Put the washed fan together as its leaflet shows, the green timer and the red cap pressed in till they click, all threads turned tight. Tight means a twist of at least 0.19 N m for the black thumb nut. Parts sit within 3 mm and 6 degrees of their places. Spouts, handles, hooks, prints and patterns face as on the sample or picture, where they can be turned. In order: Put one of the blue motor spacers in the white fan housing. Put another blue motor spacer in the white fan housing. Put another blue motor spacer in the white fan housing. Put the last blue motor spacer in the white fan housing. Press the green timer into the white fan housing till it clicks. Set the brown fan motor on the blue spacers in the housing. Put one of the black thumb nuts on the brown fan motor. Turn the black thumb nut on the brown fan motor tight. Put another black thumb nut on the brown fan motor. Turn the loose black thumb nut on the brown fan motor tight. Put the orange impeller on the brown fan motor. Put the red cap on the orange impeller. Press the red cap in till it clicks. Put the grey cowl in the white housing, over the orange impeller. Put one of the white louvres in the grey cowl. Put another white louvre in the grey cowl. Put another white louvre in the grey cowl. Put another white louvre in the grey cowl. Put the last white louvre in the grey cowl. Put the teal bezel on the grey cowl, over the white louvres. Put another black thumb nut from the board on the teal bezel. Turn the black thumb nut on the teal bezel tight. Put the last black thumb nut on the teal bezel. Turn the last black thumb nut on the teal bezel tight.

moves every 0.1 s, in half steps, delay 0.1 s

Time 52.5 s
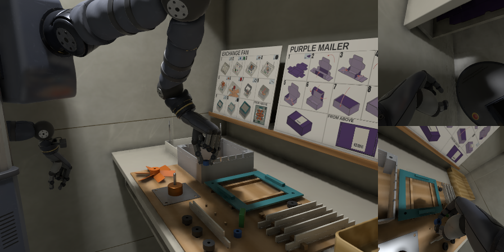C513 R507569445495598483596500474004t515534625i516561626m507545564r490542557l478542552e498475396 L368615509475592468453460422010t515471625i515436625m506456574r490460566l478461560e296546473

R477502622500454500500t501506498i500494498m500499501r500500501l501499501
R477502622502456501500m500499502
R477500622502456501500i501494498r500499502l501499502e518576567
R476500620500454500500m500500502
R476500620501454498500t501506499
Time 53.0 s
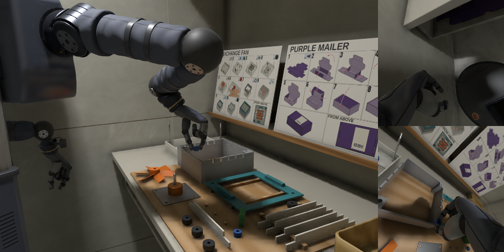C513 R501569479502598482599501516004t515533624i515561625m507544565r490542558l478541552e505499412 L368615509475592468453460422010t515471625i515436625m506456574r490460566l478461560e296546473

R476500620503454499500
R476500620502454501500t501508498i501492498
R476502620500456500500t501509498m500500499e502534581
R477502621502456501500t501510497i501490497m500500498r500501499l500501499e501522583
R477500621502454501500t502511497i502489497r500501498
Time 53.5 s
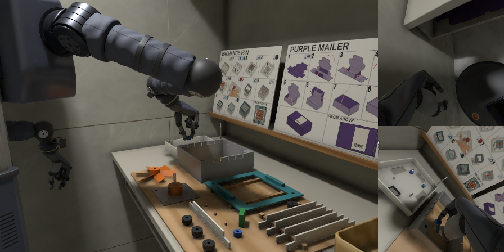C513 R494569513510598485582500557004t515534625i515561625m507544566r490542558l478541553e506514434 L368615509475592469453460422010t515471625i515436625m506456574r490460566l478461560e296546473

R476500620502454501500t501512496i502488496m500501498l500501498
R477500618502456501500
R478500614502458501500
R481504605502460501500r500501499
R486520582502468501500
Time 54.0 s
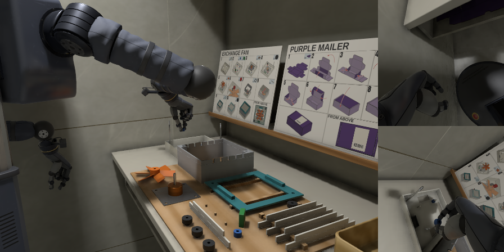C513 R488569546515598490552501586004t514534624i516560625m507545563r490543557l478542551e504518457 L368615509475592468453460422010t515471625i515436625m506456574r490460566l478461560e296546473

R491540554502478501500
R496564525e486518515
R500578504502498501500
R501564498
R501542498t502510497i501490497
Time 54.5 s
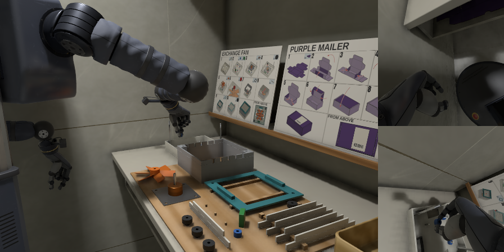C513 R486581560516598493536501593004t514534624i516560625m507545563r490543556l478542551e499522466 L368615509475592468453460422010t515471625i515436625m506456574r490460566l478461560e296546473

R500520500t502507498i501494498
Rt502506499i501495499m500499501r500499501l501499501
R501500498t501506499m500499502r500499502l501499502
Rm500499503r500499503
hold
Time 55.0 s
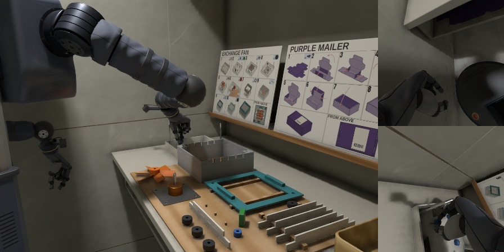C513 R486587560516598494536500593004t515533625i516561626m507544564r490543557l479541552e498524465 L368615509475592468453460422010t515471625i515436625m506456574r490460566l478461560e296546473

hold
R498506499501500498500
R499512497502500496500
R501520498
R500526500t500504499i500495499l500500501
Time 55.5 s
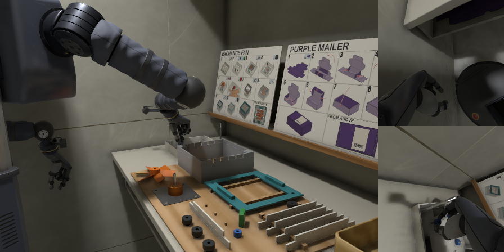C513 R486589560518598495536499593004t515534625i516561626m507544566r490542559l479541553e498525465 L368615509475592468453460422010t515471625i515436625m506456574r490460566l478461560e296546473

R500526500t500501500i500498500l500500501
R500520500t500499500i500501500l500500499
Rt500498500i500502500l500500499
Rt500497500i500503500
R500500500t500496500i500505500
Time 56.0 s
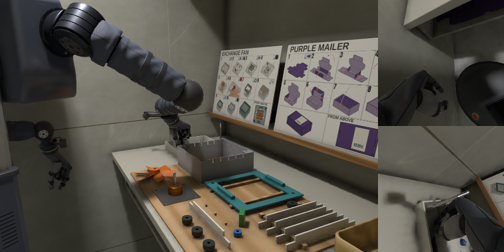C513 R486594560518598494536499593007t515532625i516563626m507544566r490542559l478541553e496527465 L368615509475592468453460422010t515471625i515436625m506456574r490460566l478461560e296546473

Rt501495500i500503500m500499503r500499503l501499502
Rt500497499m500498504r500499504l501498503
Rm500499504r500499504l500499506
Rm499499503r500498503
Ri499499499r500499503
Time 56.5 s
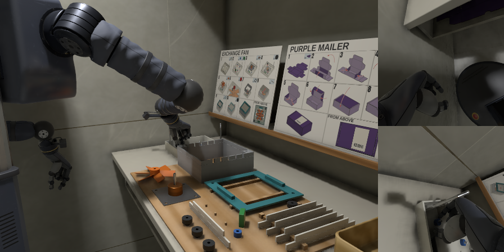C513 R486594560518598494536499593012t515527624i516567626m507543570r490541563l479539557e496527465 L368615509475592468453460422010t515471625i515436625m506456574r490460566l478461560e296546473

R500498500t500501500m500500502
R500484500m500500502
R500462500m500501502r500500501
R501428498l501499501e521468497
R502402496t500499500m500501501e529456496
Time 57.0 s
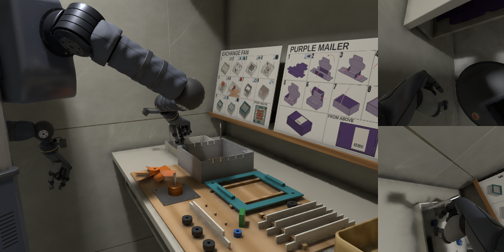C513 R486588559518598494536499593011t515528624i515566625m506542573r490540566l478540559e497526465 L368615510475592468453460422010t515471625i515436625m506456574r490460566l478461560e296546473

R504406479500506500500m500501501e527460487
R510424458500516500500
R516456428500528500500
R523484400499536502500
R527502384499542502500
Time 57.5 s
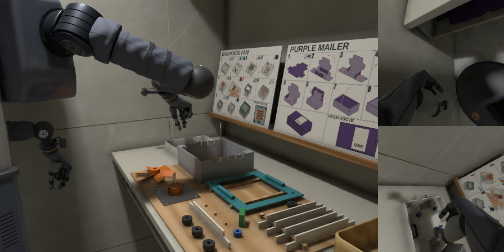C513 R488569547517598493550498587012t515527624i515566625m506543574r490540566l479539560e504517458 L368615510475591468453460422010t515471625i515436625m506456574r490460566l478461560e296546473

R529506376498546499500
R530506374498548499500e510482418
R529506376499548502500e508472417
R529508376499546502500
R530508374497546501500
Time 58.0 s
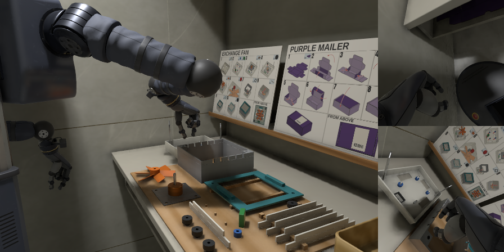C513 R496570513511598487581499558012t515527624i515566625m506543574r490540566l479539560e507513435 L368615510475591468453460422010t515471625i515436625m506456574r490460566l478461560e296547473

R531506372497548501500
R530506374498548499500
R529506376500546500500
R529506376499546502500
R530506374499546502500
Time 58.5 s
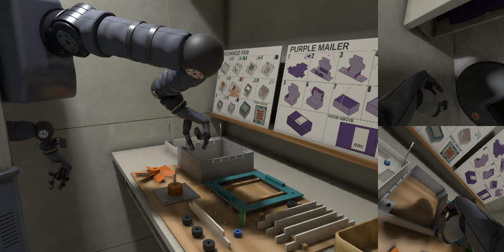C513 R504571478504599483598499517012t515527624i515566625m506543574r490540566l479539560e505500412 L368615509475591468453460422010t515471625i515436625m506456574r490460566l478461560e296546473

R530504374498546499500
R527504375498546499500
R527504375499546502500
R529504376499546502500
R530504374500546500500e468430470
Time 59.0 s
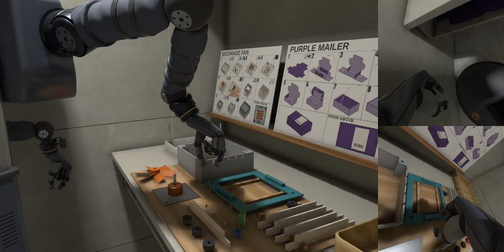C513 R512573443496598483596500473012t515527624i515566625m506543574r490540566l479539560e499476397 L368615509475592468453460422010t515471625i515436625m506456574r490460566l478461560e296546473

R530504374500546500500
R529504376500546500500
R529504376499544502500
R528506382499542502500
R522512403498536499500
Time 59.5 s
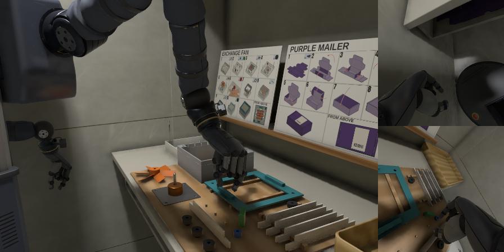C513 R520574409488598487576501435012t515527624i515566625m506543574r490540566l479539560e491460391 L368615509475592468453460422010t515471625i515436625m506456574r490460566l478461560e296547473

R515524429498526499500
R509550460500514500500
R504570484500506500500
R501562498
R499540502
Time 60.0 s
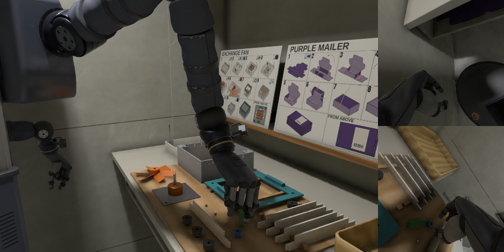C513 R522586395486599490564501423012t515527624i515566625m506543574r490540566l479539560e493464392 L368615509475592468453460422010t515471625i515436625m506456574r490460566l478461560e296547473

R497518501
hold
hold
hold
R502500501
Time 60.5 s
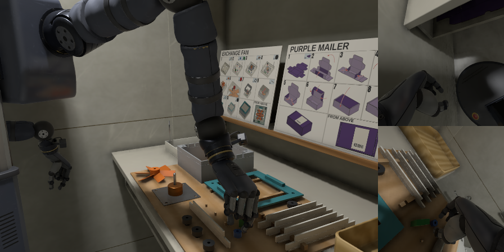C513 R522590395487599489564500423012t515527624i515566625m506543574r490540566l479539560e495469394 L368615509475592468453460422010t515471625i515436625m506456574r490460566l478461560e296546473

hold
hold
hold
R500508500
R500518500
R499520502
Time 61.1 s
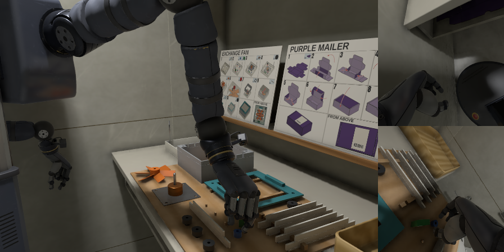C513 R523591395487599489564500423012t515527624i515566625m506543574r490540566l479539560e496470394 L368615509475592468453460422010t515471625i515436625m506456574r490460566l478461560e296547473

R499518502
R500510500
hold
Rt500504500i500497500
Rt500505500i500496500
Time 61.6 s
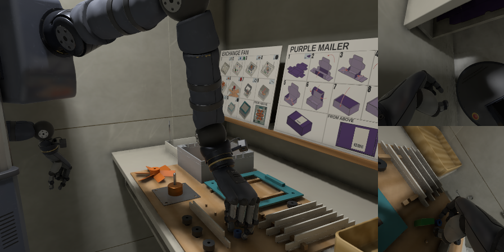C513 R523594396487599489564500423012t515527624i515566625m506543574r490540566l479539560e497473395 L368615509475592468453460422010t515471625i515436625m506456574r490460566l478461560e296546473

hold
Rt500504500i500495500
Rt500504500
Rt500504500i501495500
R500502500499500502500t500501500i500497500
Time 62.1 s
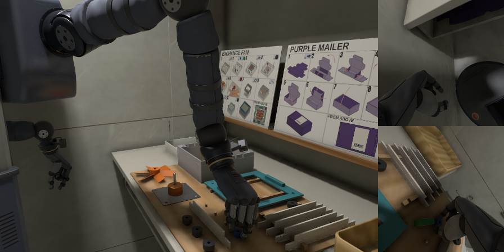C513 R523594396487599489564500423005t515532624i515562626m506543574r490540566l479539560e497473395 L368615509475592468453460422010t515471625i515436625m506456574r490460566l478461560e296546473

Rt501504498i501494498r500500499l500500499
Rt501509497i502491497m500500497r500500497l500500498
Rt501512496i502488496l501500497
Rm500500497r500500497
Rm500500497r500500497l501501497
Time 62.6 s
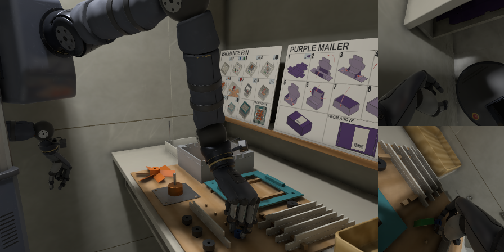C513 R523594395486598488564500423004t515533624i516560625m506544572r490540564l479539558e497473395 L368615509475592468453460422010t515471625i515436625m506456574r490460566l478461560e296547473

Rm500500497r500500497
Rm500500497r500500497l500500498
Rm500500497r500500497l500500498
hold
Rm500500497r500501497l500501498
R500498500
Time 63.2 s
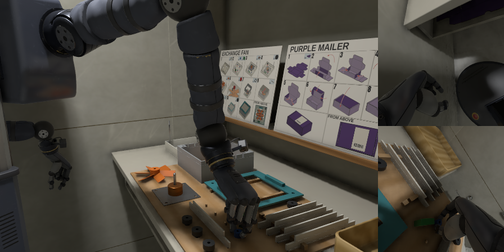C513 R523594395486598488564500423003t515533624i516560625m507544567r491540559l479540554e497473395 L368615509475592468453460422010t515471625i515436625m506456574r490460566l478461560e296547473

R500486500m500500497l500501498
R500466500t501509498i502491497r499501499
R499436502t501505499i501494498m500501498r499502499l500501499
R497414505500498500500t500504499i500495499m500501500r499502500l500501500
R495422524500490500500t500506499m500500502r500501501l500500501
